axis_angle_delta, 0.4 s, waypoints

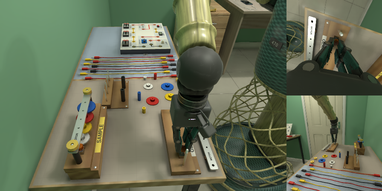R 653 286 67, 0 1 -100, 99 -13 0, 14. Camera 817 576 499, -14 -75 -65, -98 18 1

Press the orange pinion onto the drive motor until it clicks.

position: 0.0 0.0 -0.8; gripper: 0.0
